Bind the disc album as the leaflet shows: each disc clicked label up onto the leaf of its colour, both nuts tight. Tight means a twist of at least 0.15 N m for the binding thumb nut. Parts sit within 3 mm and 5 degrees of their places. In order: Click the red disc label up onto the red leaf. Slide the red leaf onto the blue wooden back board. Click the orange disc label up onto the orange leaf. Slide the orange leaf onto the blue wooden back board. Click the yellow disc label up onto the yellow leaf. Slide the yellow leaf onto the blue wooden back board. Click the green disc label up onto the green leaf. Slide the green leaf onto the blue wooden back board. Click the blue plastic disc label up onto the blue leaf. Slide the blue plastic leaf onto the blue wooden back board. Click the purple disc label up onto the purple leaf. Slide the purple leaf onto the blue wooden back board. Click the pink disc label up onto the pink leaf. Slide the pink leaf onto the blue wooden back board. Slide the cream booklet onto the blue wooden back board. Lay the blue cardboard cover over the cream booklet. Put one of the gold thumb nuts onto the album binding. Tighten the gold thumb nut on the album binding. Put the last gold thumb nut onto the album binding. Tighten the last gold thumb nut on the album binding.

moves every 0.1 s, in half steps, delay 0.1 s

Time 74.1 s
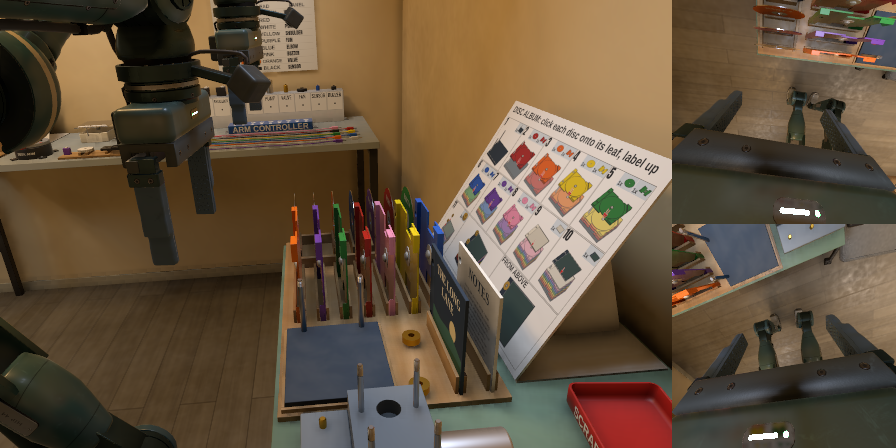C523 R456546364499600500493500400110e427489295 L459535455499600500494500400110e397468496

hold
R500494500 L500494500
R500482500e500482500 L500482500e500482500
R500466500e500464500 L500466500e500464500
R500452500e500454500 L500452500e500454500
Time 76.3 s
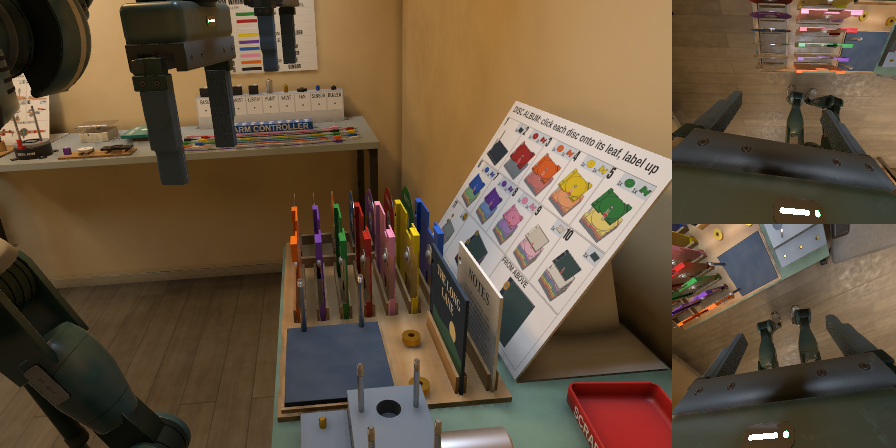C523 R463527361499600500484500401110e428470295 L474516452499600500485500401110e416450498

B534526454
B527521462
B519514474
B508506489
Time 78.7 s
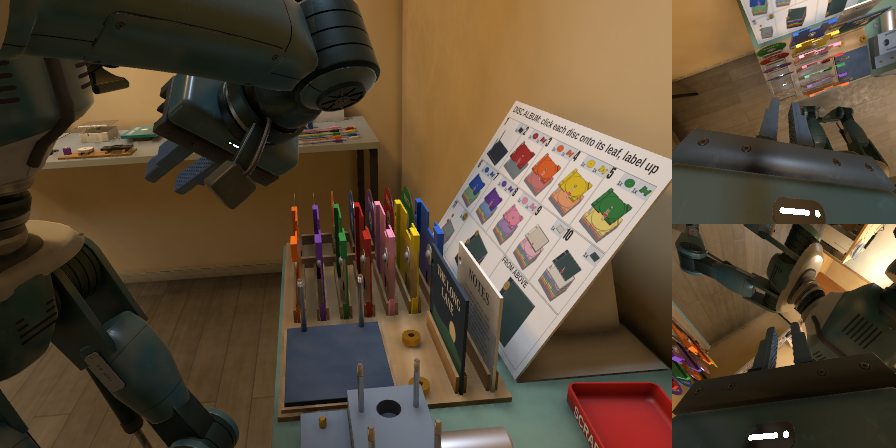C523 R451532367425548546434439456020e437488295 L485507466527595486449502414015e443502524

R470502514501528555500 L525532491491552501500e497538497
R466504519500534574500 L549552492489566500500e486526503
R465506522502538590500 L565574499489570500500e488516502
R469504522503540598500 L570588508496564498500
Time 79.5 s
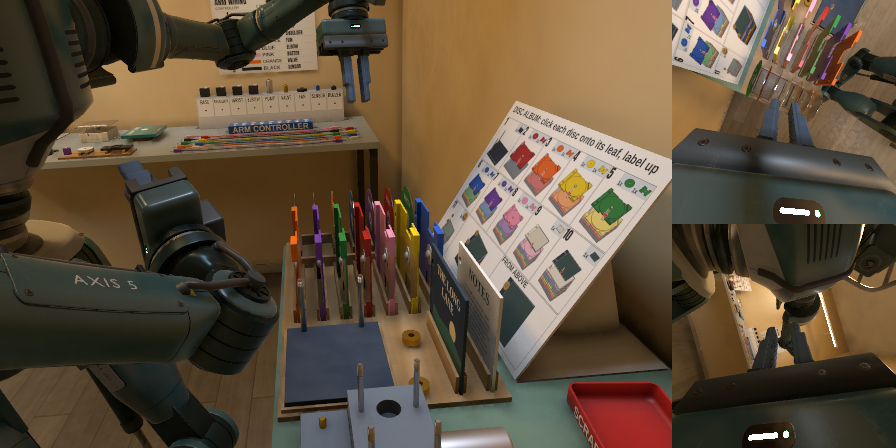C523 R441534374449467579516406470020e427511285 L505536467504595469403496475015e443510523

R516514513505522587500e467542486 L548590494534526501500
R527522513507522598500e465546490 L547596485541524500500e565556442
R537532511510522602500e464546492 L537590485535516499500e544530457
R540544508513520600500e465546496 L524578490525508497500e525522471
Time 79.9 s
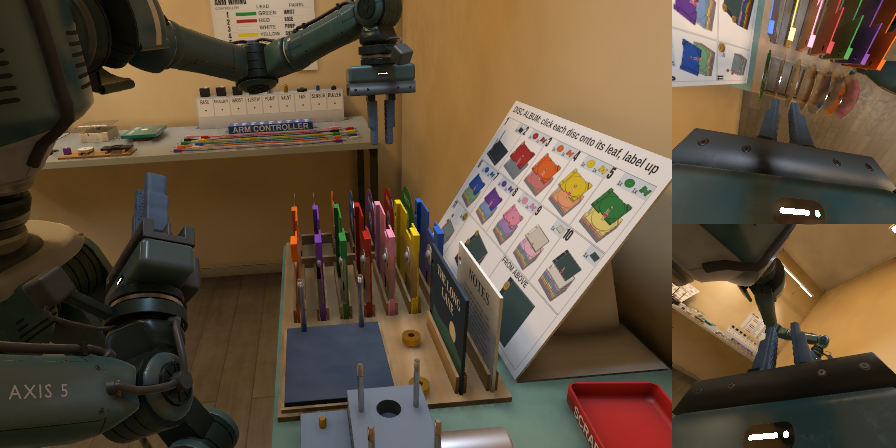C523 R446538377493443582565435460020e420520283 L514555465499600492400499493015e455521513

R543552507512518596500e470542500 L510560496
R536550506510514580500e476532501 L503540499503500499500
R524538504508510553500e485522500 L500520500
R515522500505506530500 L501508498
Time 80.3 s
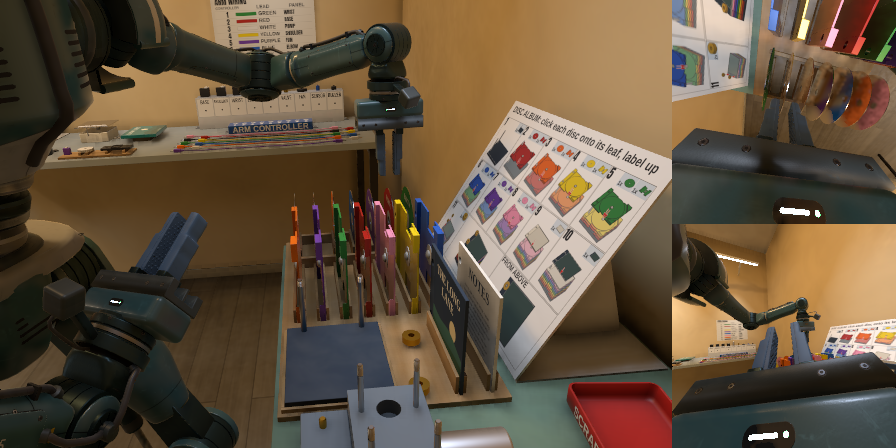C523 R454548378539447575585490448020e414529282 L516566465500600500400500495015e457525509

R509512499502502516500
L500500500
R500502500501500503500
hold
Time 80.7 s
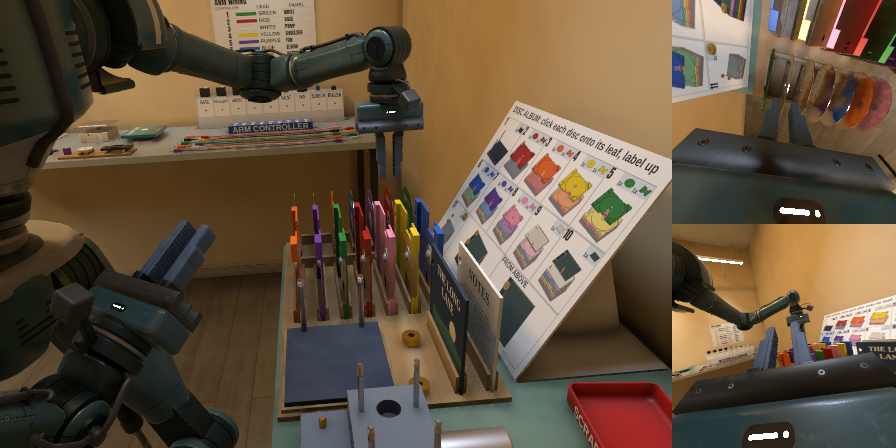C523 R455550378546450573585499447020e412531282 L516567464500600500400500495015e457525509

hold
hold
L498510499
L498522499
L499536497500502500500
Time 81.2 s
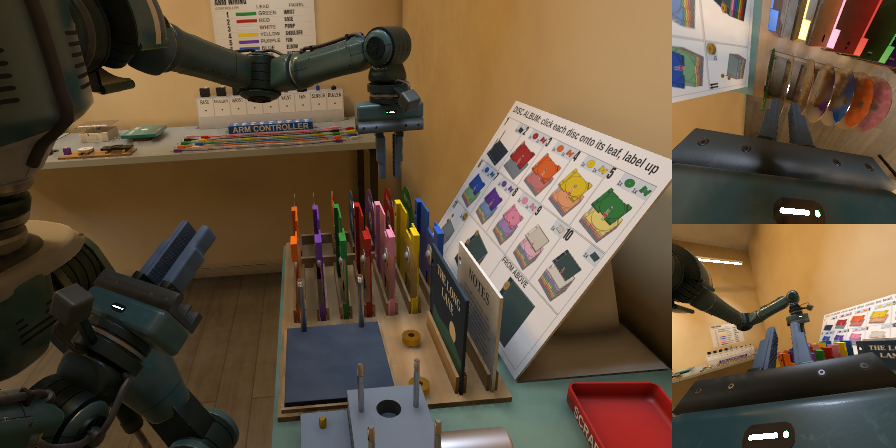C523 R455551378546450573585500447020e412531282 L516567464500600500400500495015e457525509

L499542497
L499536497
L500522500500500500485
L500510500
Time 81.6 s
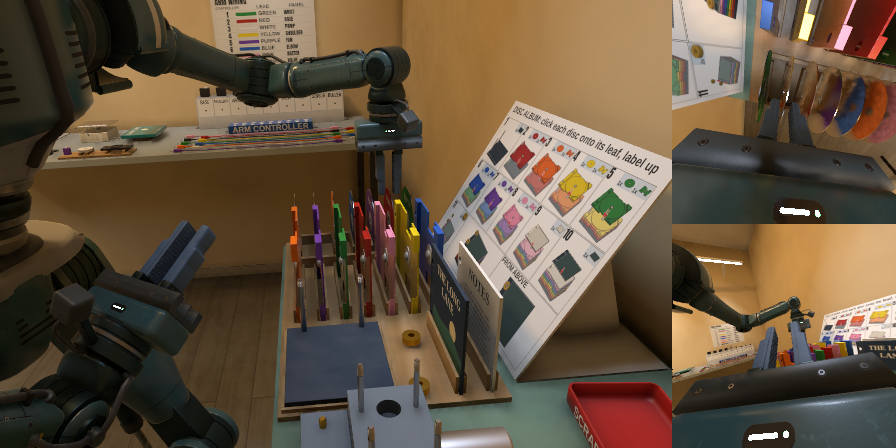C523 R455551378546450573585500447020e412531282 L516575464500600500400500496015e456528509

hold
L500500500
L500498500
L500490500
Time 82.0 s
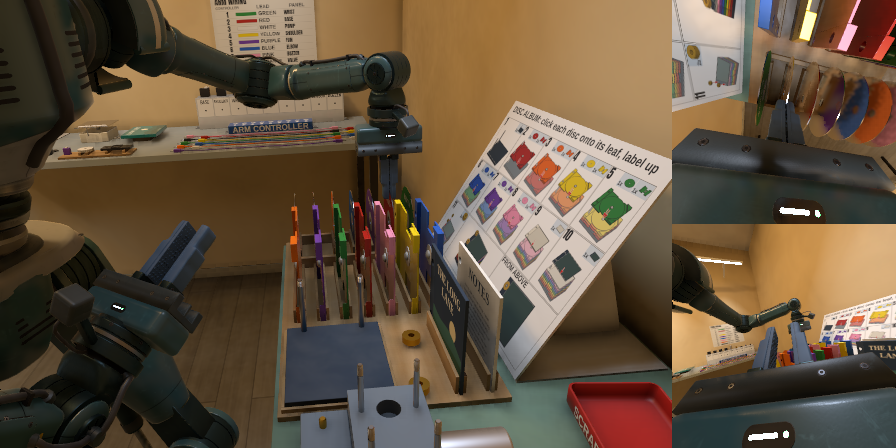C523 R455550378546450573585500447020e412531282 L516577464500600499400500496000e456528509

L500478500
L500456500
L498432499
L498408499
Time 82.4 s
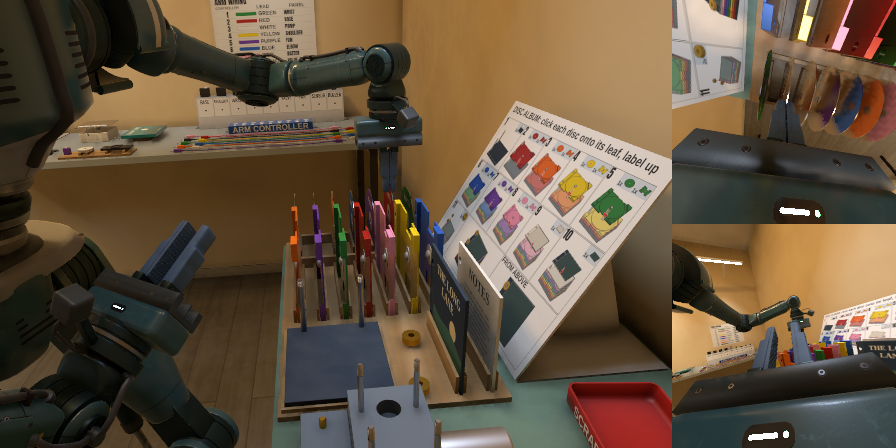C523 R455551378546450573585500447020e412531282 L516572464500600499400500496000e457527509

L499394497e521454502
L494396489e523440503
L486408477501500498500e522442500
L471436449502500496500e519456497
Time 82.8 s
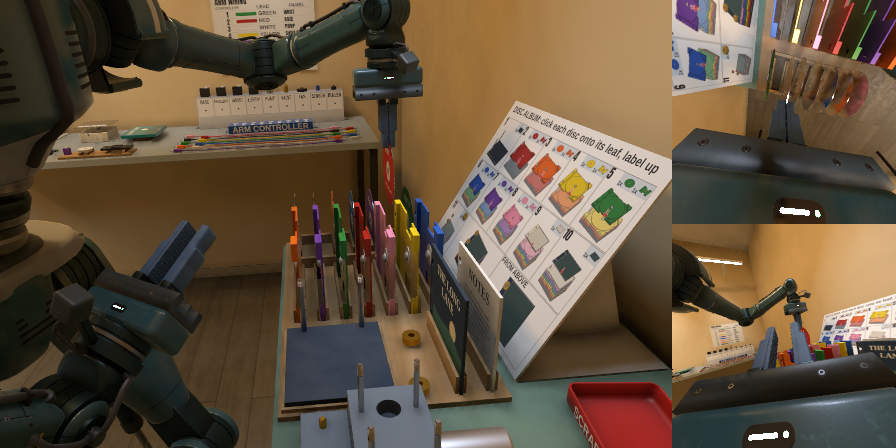C523 R455550378546450573585500447020e412531282 L515550463500600500400500496000e461518510

L458462424500500496500e522466488
L451484404500500494500e529476477
L446496395499500493500e535480467
L445504393499500493500e541484459
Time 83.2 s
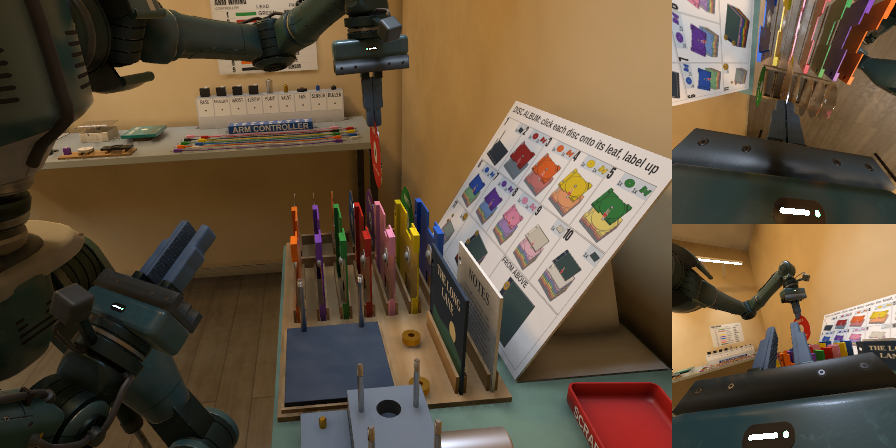C523 R455550378546450573585500447020e412531282 L507540448504600501400504496000e466510507

L449508399499500493500e543492449
L461526417e536506450
L474546442499500497500e522514468
L489562469e507526483
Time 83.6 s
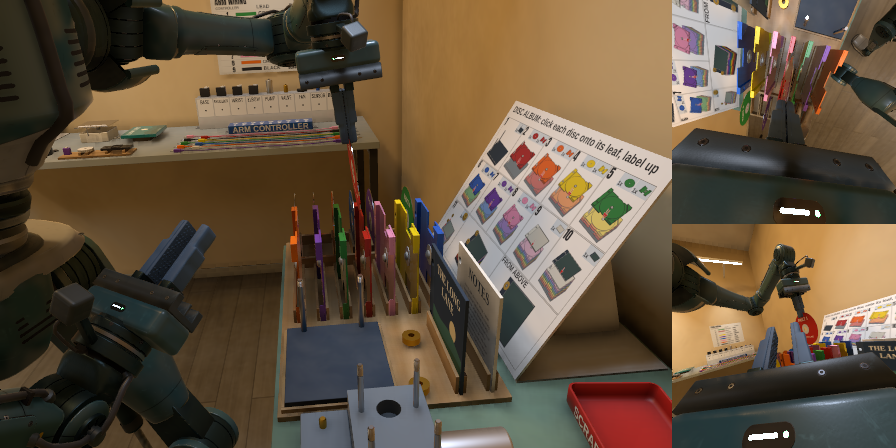C523 R455550378546450573585500447020e412530282 L497543427510600501401510496000e474508497

L499560487e498528495
L503542497e495516502
L503524499
L502510501
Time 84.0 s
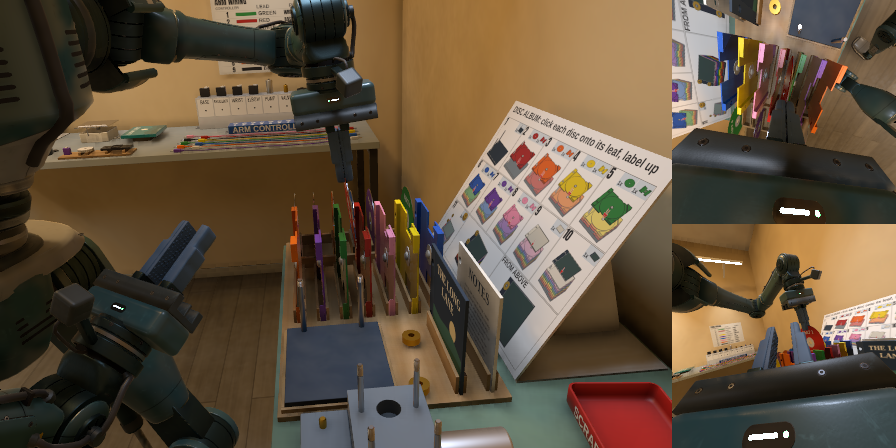C523 R455551378546450573585500447020e412531282 L496555423510599501401510495000e475513495

hold
hold
L500500500
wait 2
L503508499
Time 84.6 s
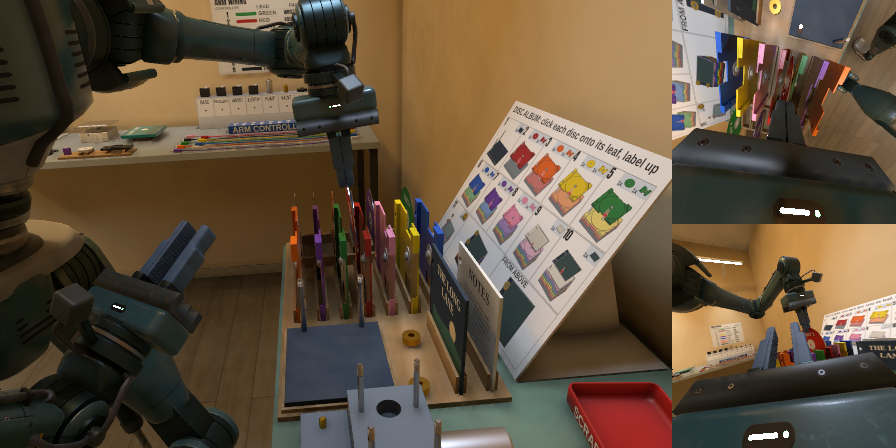C523 R455551378546450573585500447020e412531282 L496556423510599500401510496000e475513495

L504516500
L504528500
L506538500
L508548501
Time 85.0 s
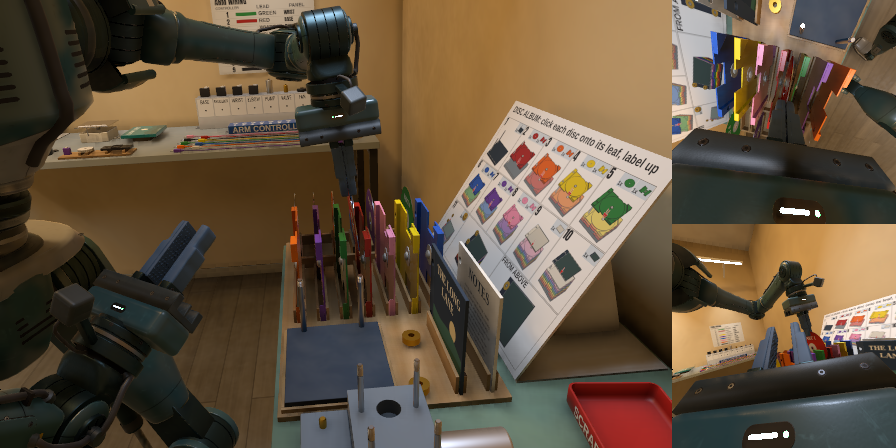C523 R455551378546450573585500447020e412531282 L497559423510599500401510496000e474514495

L506554500
L504552500
L506544500500500500500
L506532500500500504500
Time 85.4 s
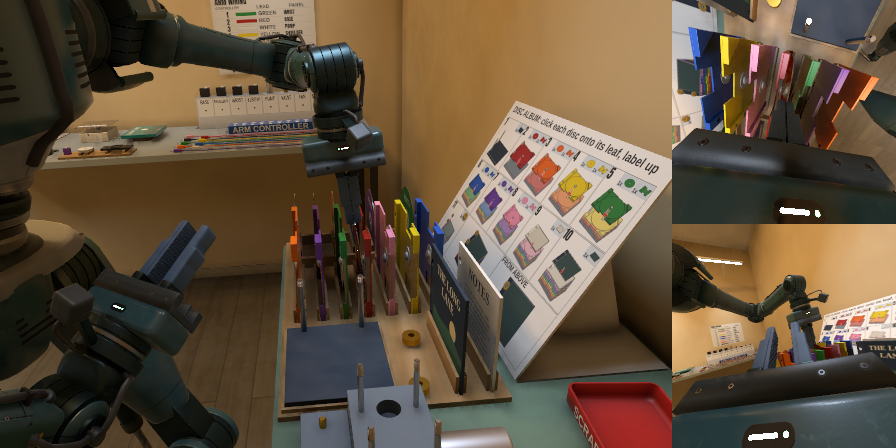C523 R455550378546450573585500447020e412531282 L498571423510600501401510496000e473519496

L508520501499500508500
L511510500500500511500
L513502501499500513500
L511498500500500511500
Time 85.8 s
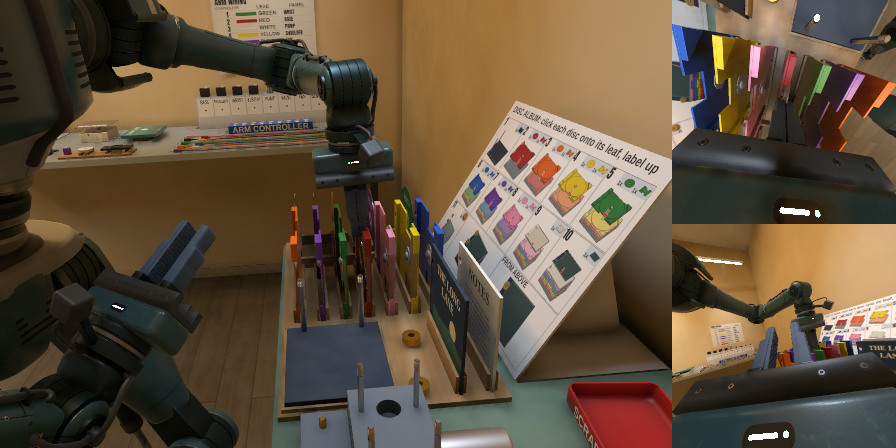C523 R455550378546450573585500447020e412531282 L500576423503600500400503496000e473520494

L511498500501500509500
L511500500
L511500500499500502500
L508500501499500502500
